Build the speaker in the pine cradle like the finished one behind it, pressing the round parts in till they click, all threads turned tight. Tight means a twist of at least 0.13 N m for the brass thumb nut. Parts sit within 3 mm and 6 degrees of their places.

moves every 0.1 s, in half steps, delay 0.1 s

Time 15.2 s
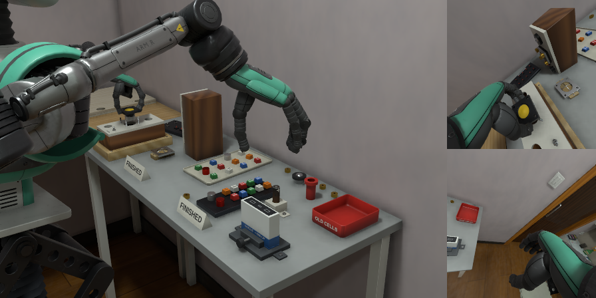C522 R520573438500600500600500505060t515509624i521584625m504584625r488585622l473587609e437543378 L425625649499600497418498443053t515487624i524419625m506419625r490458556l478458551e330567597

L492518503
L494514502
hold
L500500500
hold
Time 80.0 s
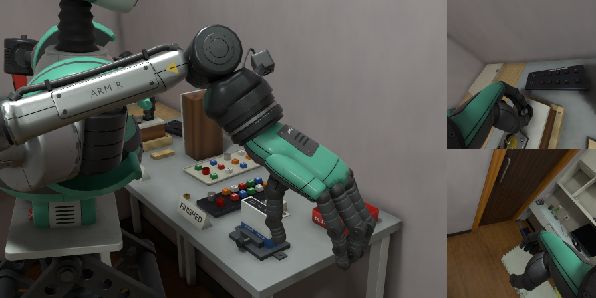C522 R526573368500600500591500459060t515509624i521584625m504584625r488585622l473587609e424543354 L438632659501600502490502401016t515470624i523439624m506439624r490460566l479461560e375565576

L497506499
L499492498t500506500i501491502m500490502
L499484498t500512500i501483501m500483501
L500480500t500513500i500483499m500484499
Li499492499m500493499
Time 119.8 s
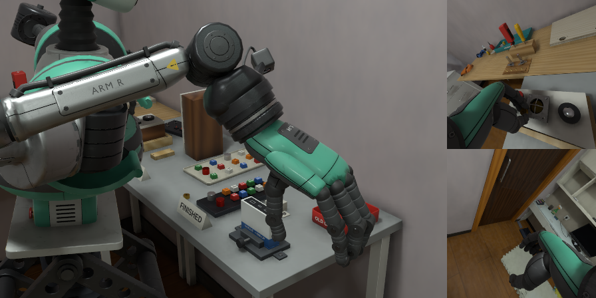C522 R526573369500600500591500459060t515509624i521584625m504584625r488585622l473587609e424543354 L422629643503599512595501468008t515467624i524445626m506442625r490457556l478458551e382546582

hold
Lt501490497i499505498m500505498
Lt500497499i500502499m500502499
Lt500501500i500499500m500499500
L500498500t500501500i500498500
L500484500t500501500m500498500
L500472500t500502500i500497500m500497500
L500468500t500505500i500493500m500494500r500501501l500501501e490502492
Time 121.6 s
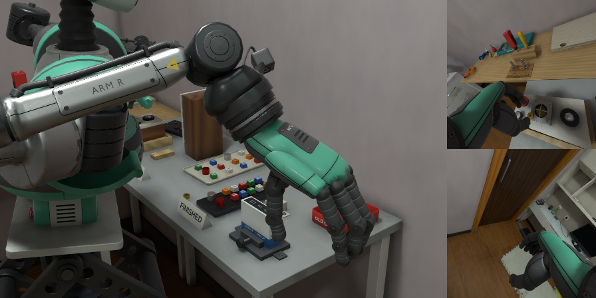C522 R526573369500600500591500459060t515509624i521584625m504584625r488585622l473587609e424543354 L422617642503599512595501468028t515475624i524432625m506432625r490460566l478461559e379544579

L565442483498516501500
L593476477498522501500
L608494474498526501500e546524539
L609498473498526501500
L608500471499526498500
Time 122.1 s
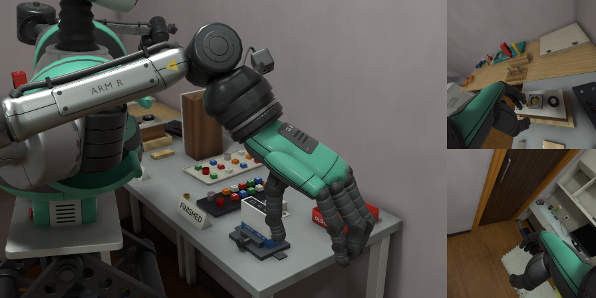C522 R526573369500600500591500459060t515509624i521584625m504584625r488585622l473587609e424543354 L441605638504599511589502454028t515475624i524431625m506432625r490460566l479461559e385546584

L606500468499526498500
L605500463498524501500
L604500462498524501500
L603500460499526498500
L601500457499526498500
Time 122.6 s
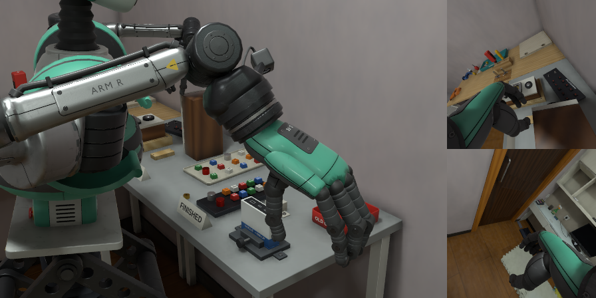C522 R526573369500600500591500459060t515509624i521584625m504584625r488585622l473587609e424543354 L470605628505600508576501435028t515475624i524431625m506432625r490460566l479461559e402553594

L600500455499524498500
L599500453499524498500
L598500449501524497500e580520509
L598500449501524497500e577506504
L597498447501524497500
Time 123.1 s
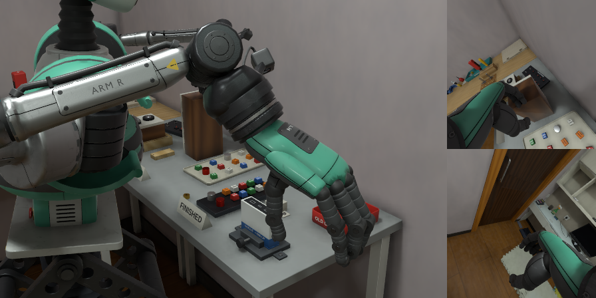C522 R526573369500600500591500459060t515509624i521584625m504584625r488585622l473587609e424543354 L497605615508600506559500419028t515475624i524431625m506432625r490460566l479461559e422561598

L596500446500524500500
L594500442500524500500
L591500439499524498500
L590500437501524497500
L588498434501522497500
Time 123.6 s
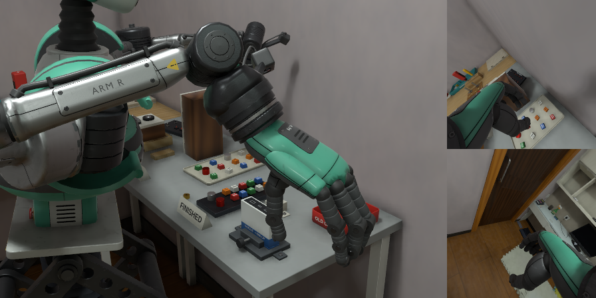C522 R526573369500600500591500459060t515509624i521584625m504584625r488585622l473587609e424543354 L522605600509599504540500408028t515475624i524431625m506432625r490460566l479461559e445563595

L586498431501522497500e574500470
L585500429501522497500e575496464
L584500427501522497500
L583500426501520497500
L580498425499520496500
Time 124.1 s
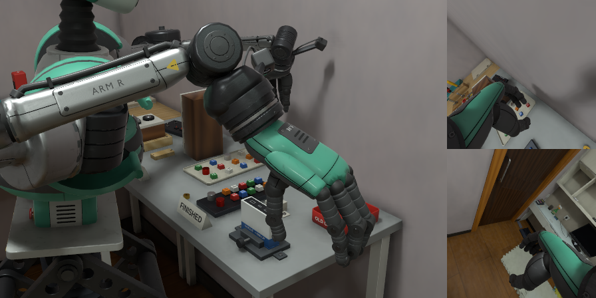C522 R526573369500600500591500459060t515509624i521584625m504584625r488585622l473587609e424543354 L546605581511599502520500402028t515475624i524431625m506432625r490460566l479461559e465563586

L578502426501520497500
L573520432501518497500
L562546442501516497500e544510451
L539578464501510497500e522526468
L514600488e506538484
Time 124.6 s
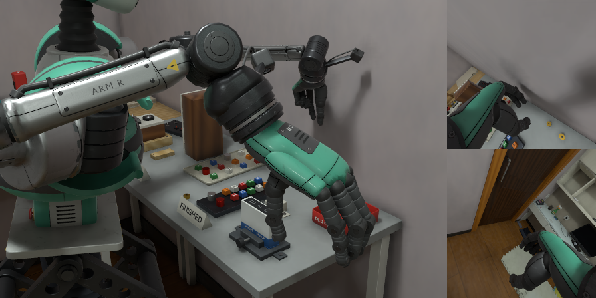C522 R526573369500600500591500459060t515509624i521584625m504584625r488585622l473587609e424543354 L566609563513599501503500400028t515475624i524431625m506432625r490460566l479461559e482565572

L498614501e497546492
L498610504e496544491
L498600501e499542488
L500584500e501534487
L500566500
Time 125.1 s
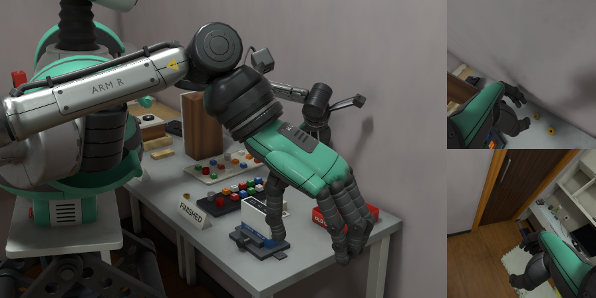C522 R526573369500600500591500459060t515509624i521584625m504584625r488585622l473587609e424543354 L567637561514599500502500400028t515475624i524431625m506432625r490460566l479461559e483576568

L500548500
L498526501
L498508501
hold
hold
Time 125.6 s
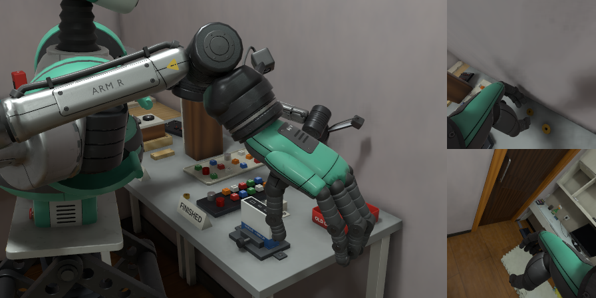C522 R526573369500600500591500459060t515509624i521584625m504584625r488585622l473587609e424543354 L567648561514599500502500400028t515475624i524431625m506432625r490460566l479461559e483581566

L504516502
L511532505
L508538504
L504530502t500497500i500503500m500502500
L500516500500502500500t500495500i500505500m500505500
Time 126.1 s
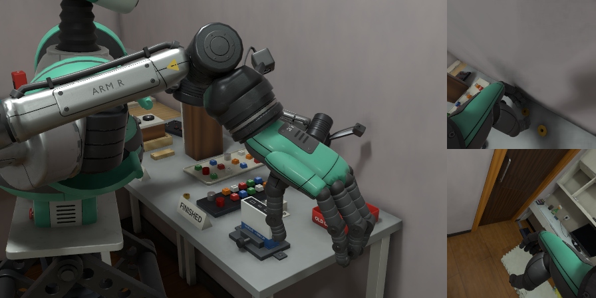C522 R526573369500600500591500459060t515509624i521584625m504584625r488585622l473587609e424543354 L569654562514599500502500400028t515475624i524432625m506432625r490460566l479461559e484583563

L500504500i500505500
Lt500496500i500505500m500505500
Lt500496500i500505500m500505500
Li500505500
Lt500496500i500506500m500505500
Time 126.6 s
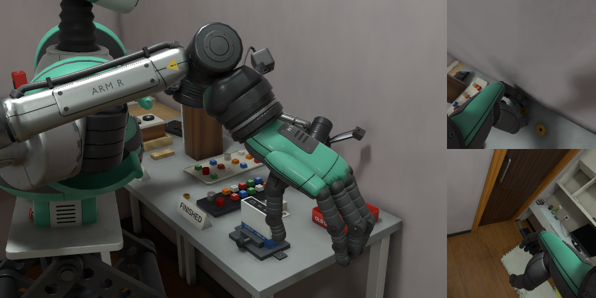C522 R526573369500600500591500459060t515509624i521584625m504584625r488585622l473587609e424543354 L569655562514599500501500400014t515468624i524439626m506439625r490460566l479461559e484584562

Lt500501500i500506500m500505500
Li500506500m500499500
Lt501495499i499502499m500501499
Lt501488497i499502498m500502498r500500498l500500498
Lt502484496i499503498m500506498r500500497l501500497
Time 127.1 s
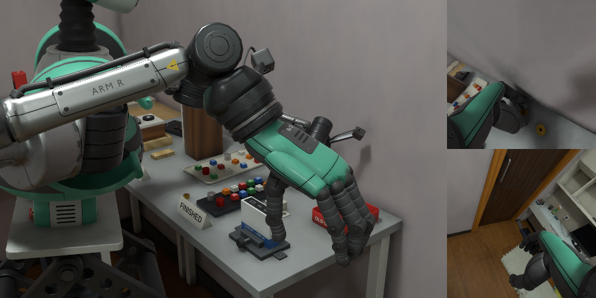C522 R526573369500600500591500459060t515509624i521584625m504584625r488585622l473587609e424543354 L569655562514599500501500400011t515469624i524444626m506441625r490460566l479461559e484584563

L500498500t501489497m500505498
L498490501r500500497l501499497
L497478499i498506498r500500497
L492466496m499506498l500500498
L490458492t501490497r500500497l500500498
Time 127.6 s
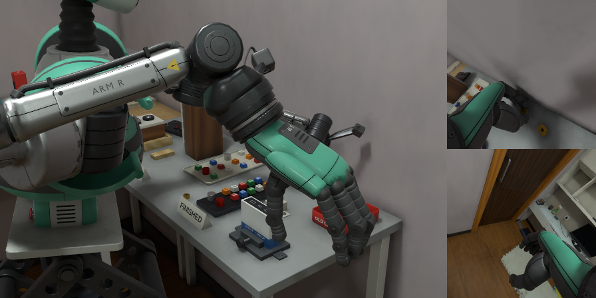C522 R526573369500600500591500459060t515509624i521584625m504584625r488585622l473587609e424543354 L568653562514599500501500400009t515466624i524443626m506441625r490460561l479460555e484583564

L488458493l500500498
L491464494r500499497l500499498e496480512
L495478496t501489497l500499498
Lm500506497
Li499507497r499499498l500499499
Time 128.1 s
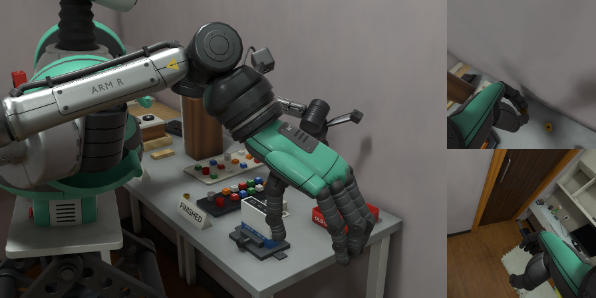C522 R526573369500600500591500459060t515509624i521584625m504584625r488585622l473587609e424543354 L566644560514599500501500400009t515466624i524443626m506441625r491459558l479459552e482579567

Lt500488496
Ll500499499
Li499506498r500498499
Lt501487495m500506497e499508498
Le495524496
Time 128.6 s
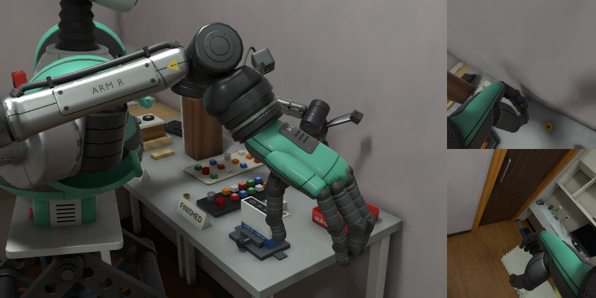C522 R526573369500600500591500459060t515509624i521584625m504584625r488585622l473587609e424543354 L566644560514599500501500400008t514466624i524444625m506441625r490457556l478458551e482579567

Lm500507497e491534494
L500498500t501487496i498507498e492536491
Le491536489
L500500500
Le497514495
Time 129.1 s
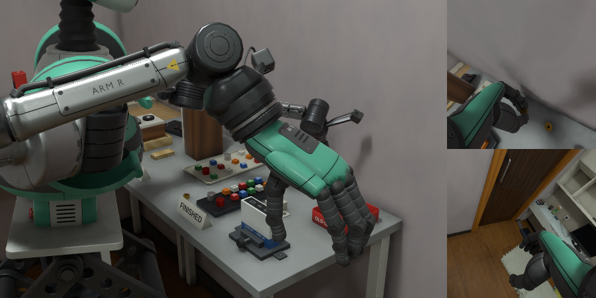C522 R526573369500600500591500459060t515509624i521584625m504584625r488585622l473587609e424543354 L566644560513599500501500400008t514466624i524444626m506441625r490457556l478458551e480587566

hold
hold
hold
L500468500
L500436500
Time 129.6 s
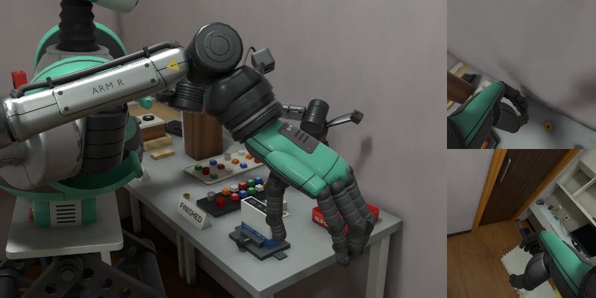C522 R526573369500600500591500459060t515509624i521584625m504584625r488585622l473587609e424543354 L566644560513599500501500400008t514466624i524444626m506441625r490457556l478458551e480589565

L500408500
L497394499
L495386503
L487390509e502454521
L464404522501502502500
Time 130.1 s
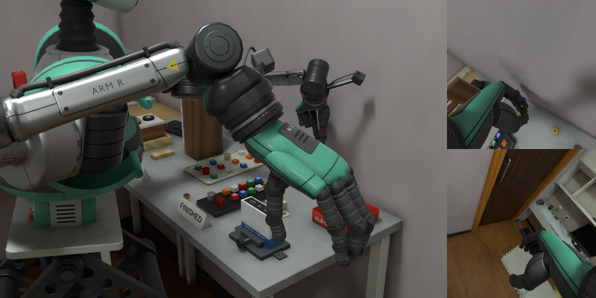C522 R526573369500600500591500459060t515509624i521584625m504584625r488585622l473587609e424543354 L566618560514599500501500400008t514466624i524444626m506441625r490457556l478458551e481581568

L440422536
L418452550e436474569
L406480558e417470577
L401496561e405470573
L400502559499502503500e401474561
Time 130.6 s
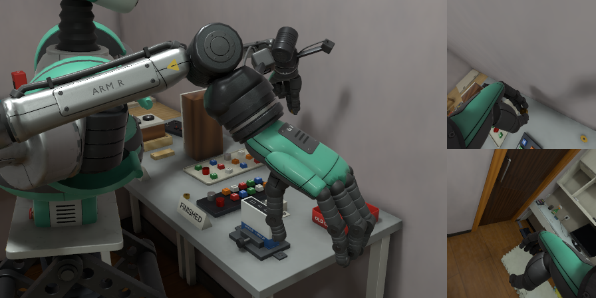C522 R526573369500600500591500459060t515509624i521584625m504584625r488585622l473587609e424543354 L547603572514599501500501400008t514466624i524444626m506441625r490457556l478458551e468572583

L400502559
L400502559
L402500558
L402502558
L402502558499500503500
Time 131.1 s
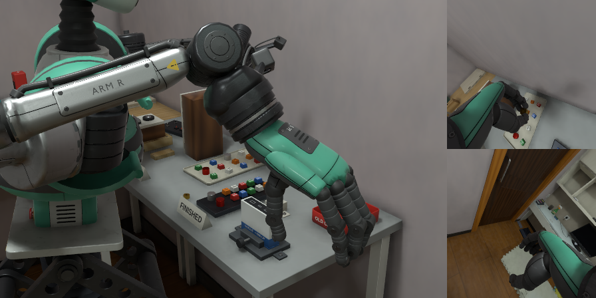C522 R526573369500600500591500459060t515509624i521584625m504584625r488585622l473587609e424543354 L521603588514599501499501400008t514466624i524444626m506441625r490457556l478458551e439567596

L402500558499502503500
L402498558
L402500558
L405500559498500501500
L405500559
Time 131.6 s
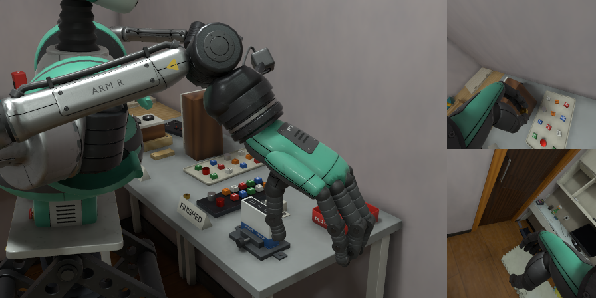C522 R526573369500600500591500459060t515509624i521584625m504584625r488585622l473587609e424543354 L495603604513599500498501400008t514466624i524444626m506441625r490457556l478458551e406554595

L403498560e399458442
L402500558e407468437
L402500558
L403500560
L405498559500502500500
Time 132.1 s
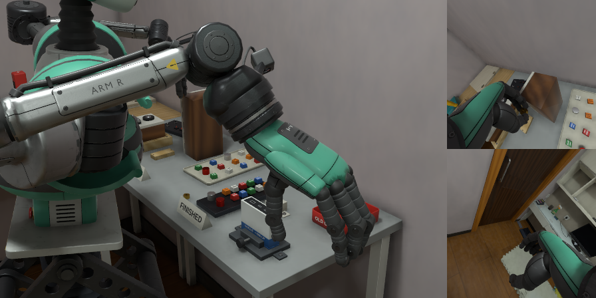C522 R526573369500600500591500459060t515509624i521584625m504584625r488585622l473587609e424543354 L468603620512599500498500400008t514466624i524444626m506441625r490457556l478458551e380543579

L405498559
L405500559
L403500560e468498452
L403498560501500502500e472504458
L405498559t502488496
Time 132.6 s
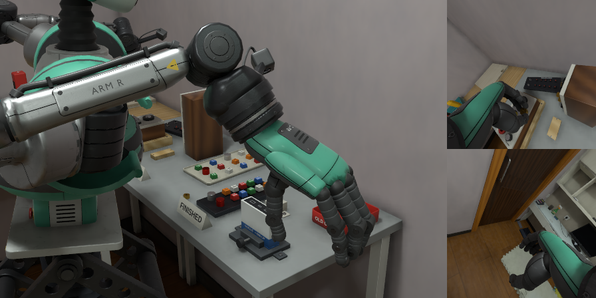C522 R526573369500600500591500459060t515509624i521584625m504584625r488585622l473587609e424543354 L442603636512599500497500400008t514466624i524444626m506441625r490457556l478458551e367539563

L405500559
L406508558500502500500
L424536548
L444566535e502512511
L472582519
